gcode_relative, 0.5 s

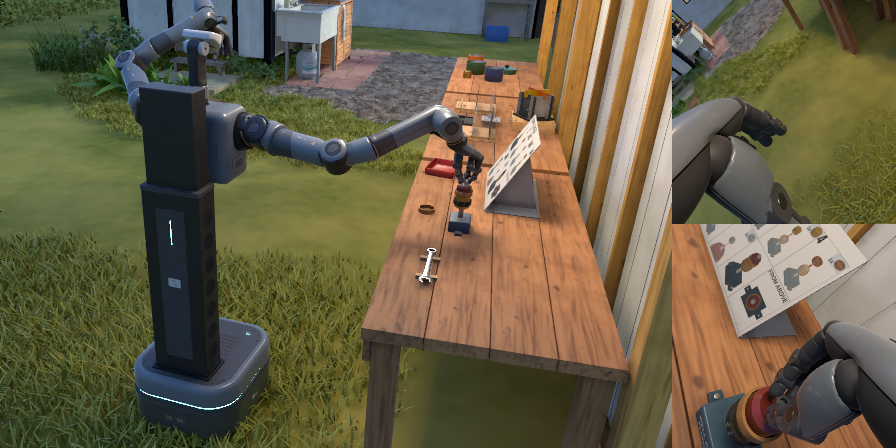R 156 -887 1024, -1 -1 -100, 72 -70 0, 8, tips 17 33 124, 24 56 125, 6 60 124, -14 43 57. L 578 185 1253, 0 0 -100, -100 -1 0, 96, tips 17 13 122, 29 -106 123, 6 -107 125, -18 -107 121. Base. Camera -1840 -1071 1719, 87 27 -41, 31 -95 4

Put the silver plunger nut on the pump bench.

T1 G91 G1 X-0.1 Y0.5 Z7.2 A0.0 B0.0 C0.0 S0.0
T1 M100 (thumb) -1.4 -4.3 1.5
T1 M100 (index) -0.1 1.4 -0.1
T1 M100 (middle) 0.0 1.4 0.2
